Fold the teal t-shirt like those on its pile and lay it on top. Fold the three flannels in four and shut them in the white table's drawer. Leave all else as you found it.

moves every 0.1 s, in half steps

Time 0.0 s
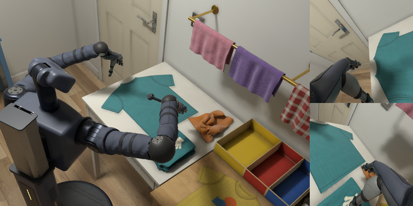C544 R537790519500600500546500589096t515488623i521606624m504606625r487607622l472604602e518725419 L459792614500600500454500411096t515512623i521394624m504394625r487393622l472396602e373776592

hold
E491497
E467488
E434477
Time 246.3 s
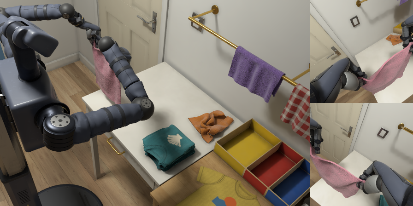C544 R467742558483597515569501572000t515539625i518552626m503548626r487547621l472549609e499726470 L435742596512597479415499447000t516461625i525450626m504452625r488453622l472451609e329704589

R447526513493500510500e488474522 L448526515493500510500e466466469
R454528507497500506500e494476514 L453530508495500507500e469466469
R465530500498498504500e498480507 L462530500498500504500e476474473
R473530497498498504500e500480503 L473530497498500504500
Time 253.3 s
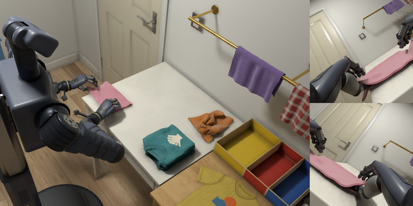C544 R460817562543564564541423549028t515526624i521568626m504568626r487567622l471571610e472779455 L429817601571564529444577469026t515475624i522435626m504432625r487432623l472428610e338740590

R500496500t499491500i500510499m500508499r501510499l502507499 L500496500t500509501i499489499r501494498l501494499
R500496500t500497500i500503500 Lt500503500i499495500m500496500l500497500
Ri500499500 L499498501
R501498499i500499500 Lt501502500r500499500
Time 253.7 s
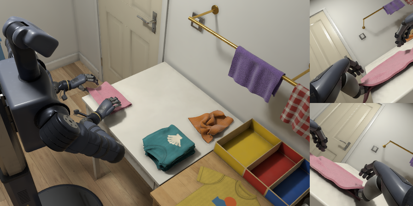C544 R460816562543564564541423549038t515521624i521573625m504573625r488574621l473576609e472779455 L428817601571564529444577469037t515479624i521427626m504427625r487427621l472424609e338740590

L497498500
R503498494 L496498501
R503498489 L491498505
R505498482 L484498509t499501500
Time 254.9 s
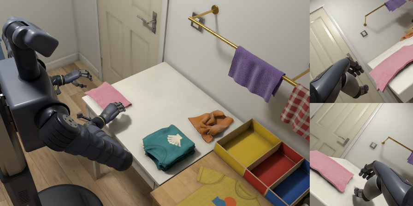C544 R466815550540569560544428553038t515520624i521573625m504573625r488574621l473576609e481777444 L418816609568567529441574469038t515480624i521427626m504427625r487426621l472424609e335732591

R525466480478502512500 L489486518496496517500
R526458478478502512500 L492482518496498517500
R531452480480502510500e540466490 L494480520496498517500
R533448480480504510500e543460493 L494478520496498517500
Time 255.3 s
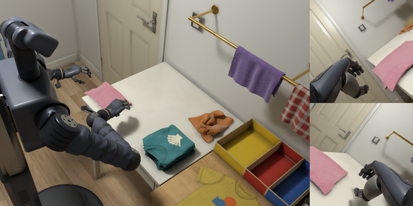C544 R473805545534582546551443564038t515520624i521573625m504573625r488574621l473576609e489771441 L416812613557577528431564465038t515480624i521427626m504427625r487426621l472424609e335722593

R532450482481504512500e537462496 L495478518497498514500
R519468488487502507500 L497486511498498510500
hold
R500498500500500500500 L499500501500500500500
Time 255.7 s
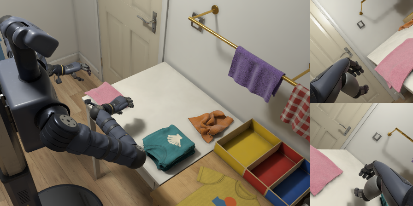C544 R476800542531587539554450568038t515520624i521573625m504573625r488574621l473576609e494766440 L415810615552581527428559463038t515480624i521427626m504427625r487426621l472424609e334716593

hold
L500500500
R498500504499498501500t500496500i500504500m500504500r500504500l500504500
R489500521493490501500t500488500i500513500m500512500r500512500l500513500
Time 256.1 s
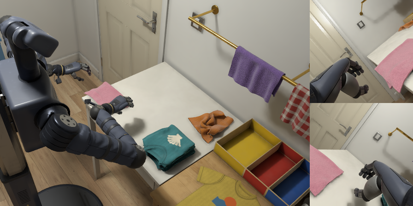C544 R476800543530587539554451569043t515518624i521576626m503576625r488576621l472579610e494765440 L415810615553581527428559463038t515480624i521427626m504427625r487426621l472424609e334716593

R477500540487482501500t500480500i500520500m500520500r500517501l500516498
R472502550484476501500t500478500i500524499m501523500r500521500l500517495
R472502550483476502500t500479498i500517499m501520500r500521500l500515494e505470550
R475502547483476502500m500512500
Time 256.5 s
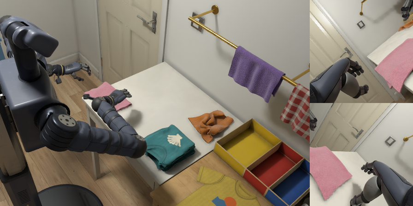C544 R470800554523592532541461582096t515491624i521602625m504603625r488603622l472601604e494761449 L415810616553581527428559463038t515480624i521427626m504427625r487426621l472424609e334716593

R475502544483476502500i500505499l500506497
R476502541483476502500m500502500
R476504541483476502500
R478504542483476502500
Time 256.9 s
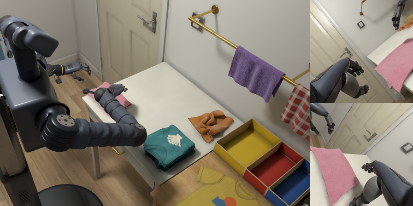C544 R464802562517596523526473593096t515488623i521606624m504606625r488606622l472605602e494755459 L415810616553581527428559463038t515480624i521427626m504427625r487426621l472424609e334716593

R479504539483476502500e495462545
R481504536483476502500
R483504535483478502500e486478538
R483504532486478502500e479496533
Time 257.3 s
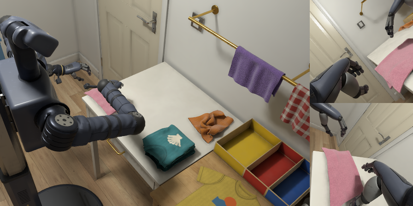C544 R460803569513598514511484598096t515488623i521606624m504606625r488606622l472605602e492748469 L415810616553581527428559463038t515480624i521427626m504427625r487426621l472424609e334716593

R482506530486478502500e476502530
R485506528490478504500e478504526
R486506526493478504500e479502522
R486508523494480505500e479504519
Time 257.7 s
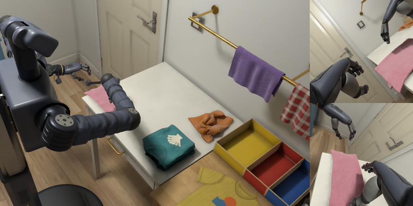C544 R456804576508599507493494600096t515488623i521606624m504606625r488606622l472605602e487748475 L415810616553581527428559463038t515480624i521427626m504427625r487426621l472424609e334716593

R486508523494480505500e479500522
R488510522496480504500
R488508522496480504500
R489510521496480504500
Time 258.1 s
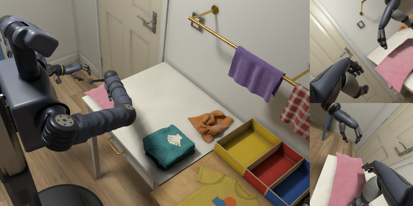C544 R453807581504600504478497597096t515488623i521606624m504606625r488606622l472605602e482748480 L415810616553581527428559463038t515480624i521427626m504427625r487426621l472424609e334716593

R491510519496480504500
R491512517494480505500
R494512514494482505500
R497508508497488503500
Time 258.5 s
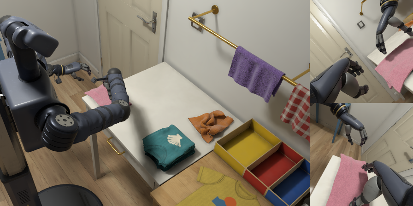C544 R451809584500600500466500594096t515488623i521606624m504606625r488606622l472605602e476747485 L415810616553581527428559463038t515480624i521427626m504427625r487426621l472424609e334716593

hold
hold
hold
hold
hold
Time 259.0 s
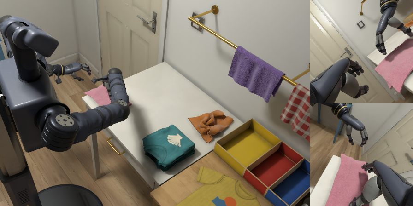C544 R451809584500600500464500593096t515488623i521606624m504606625r488606622l472605602e475747486 L415810616553581527428559463038t515480624i521427626m504427625r487426621l472424609e334716593

hold
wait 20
R499502499 L500502500
R499512499e501512499 L500512500e500512500
R500528500e503528500 L501528499e500528500
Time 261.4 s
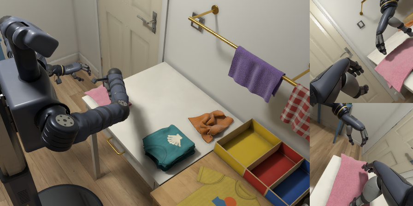C544 R451810584500600500464500593096t515488623i521606624m504606625r488606622l472605602e475748486 L415811616553581527428559463038t515480624i521427626m504427625r487426621l472424609e334718593

R501540501e503540500 L501540499e500540500
R501538501e500540500 L500538500e500538500
R500528500e500530500 L500528500e500528500
L500512500
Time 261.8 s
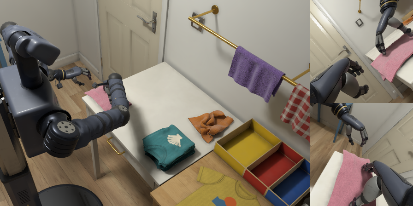C544 R451818584500600500464500593096t515488623i521606624m504606625r488606622l472605602e475756486 L415819616553581527428559463038t515480624i521427626m504427625r487426621l472424609e334725593

R500502497
hold
hold
hold
hold
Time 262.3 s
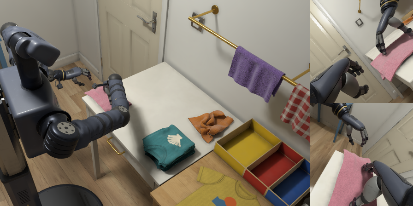C544 R451819584500600500464500593096t515488623i521606624m504606625r488606622l472605602e475757486 L415819616553581527428559463038t515480624i521427626m504427625r487426621l472424609e335726593

R500500500
R500502500
R500504500
R500504500
R500504500
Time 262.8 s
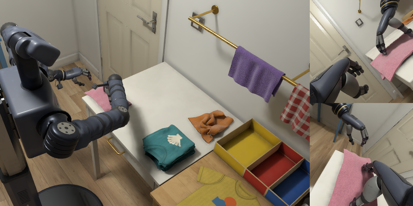C544 R451819584500600500464500593096t515488623i521606624m504606625r488606622l472605602e475757486 L415819616553581527428559463038t515480624i521427626m504427625r487426621l472424609e335726593

R500504500
R499504499
R499506499
R501506499e501494501
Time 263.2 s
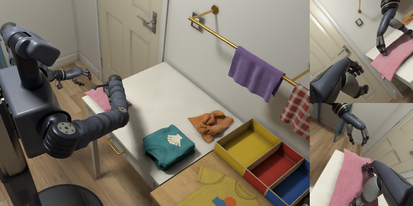C544 R451820584500600500464500593096t515488623i521606624m504606625r488606622l472605602e475757486 L415819616553581527428559463038t515480624i521427626m504427625r487426621l472424609e335726593

R500506500
hold
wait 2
R501504499
hold
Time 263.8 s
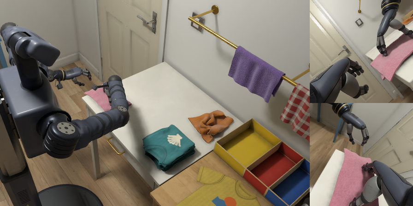C544 R451821584500600500464500593096t515488623i521606624m504606625r488606622l472605602e475757486 L415819615553581527428559463038t515480624i521427626m504427625r487426621l472424609e335726593

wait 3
R503504497500502500500i500499500
R510504488500508500500t501501500
R519504480497514500500
R525504474497516500500t501501500m499499500
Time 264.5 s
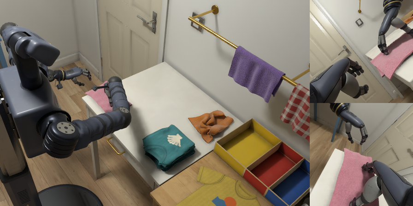C544 R452821583500600501467499594096t515489623i521606624m505608625r488606622l472605602e478757483 L415819616553581527428559463038t515480624i521427626m504427625r487426621l472424609e334726593

R525504474497516500500t500501500
R525504474500516500500t500502500
R525504474500516500500t500502500i500497500m499498500
R525504471497516500500i500496501
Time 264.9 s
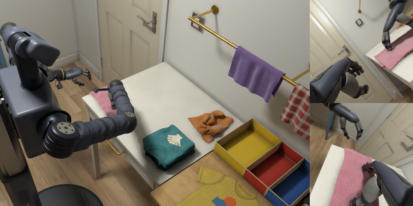C544 R458821577500600501480499598096t516492623i521605624m504607625r488606622l472605602e484757478 L415819616553581527428559463038t515480624i521427626m504427625r487426621l472424609e334726593

R525504471497516500500i500495502m499498501
R528506471497516500500i500494502
R528506471497518500500i500494502
R527504470499524501500i500494501
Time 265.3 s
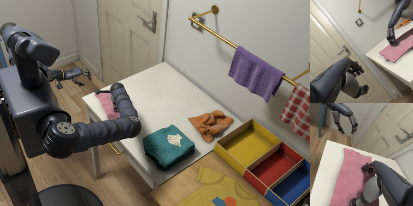C544 R463821572500600500492500600096t516492623i521601625m504607625r488606622l472605602e489758472 L415819616553581527428559463038t515480624i521427626m504427625r487426621l472424609e334726593

R528504469500528500500t499500500i500494501
R531506469497528500500
R530504470497528500500i500496501
R528504469497530500500i500496501
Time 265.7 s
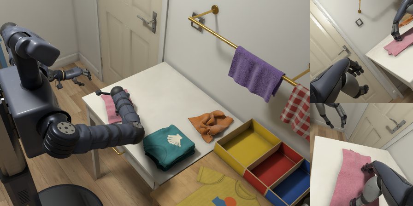C544 R468821566500600501509499600095t515492623i521598626m504606626r488606622l472605602e492761466 L415819616553581527428559463038t515480624i521427626m504427625r487426621l472424609e335726593

R530506467497530500500i500496501
R531504469497530500500
R533504467497530500500i500496501
R531506466499530501500
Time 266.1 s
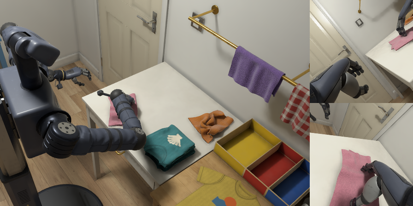C544 R474821559500600500533500594094t515492623i521596626m504605626r488606622l472605602e494763460 L415819616553581527428559463038t515480624i521427626m504427625r487426621l472424609e335726593

R530506467500530500500
R530506467497530500500m499501500
R530506467497530500500
R530506467497530500500i500498500
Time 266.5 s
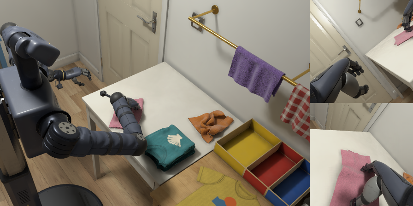C544 R480821553500600501552499585093t515492623i521595627m504605626r488606622l472605602e495766455 L415819616553581527428559463038t515480624i521427626m504427625r487426621l472424609e335726593

R528506469497530500500t501500500
R528506469497528500500i500499500
R528506469499526501500m500501499
R528506469499524501500
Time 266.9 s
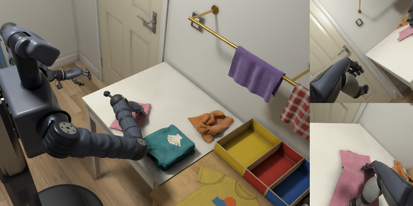C544 R486821547500600501568499573094t517492623i521596626m504606625r488606622l472605602e495768451 L415819616553581527428559463038t515480624i521427626m504427625r487426621l472424609e335726593

R528506469497524500500t499500500
R528506469497524500500m499501500
R527506470499524501500
R527504470499524501500
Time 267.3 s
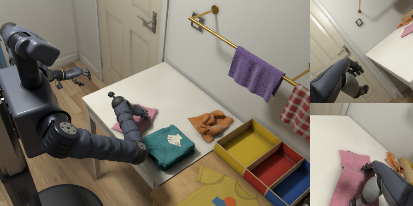C544 R491821541500600501579499561094t516492623i521596626m504607625r488606622l472605602e496770447 L415819616553581527428559463038t515480624i521427626m504427625r487426621l472424609e335726593

R527504470499526501500t498500500i500498501
R527506470497526500500m499501501
R524506470497524500500
R524504470499524501500
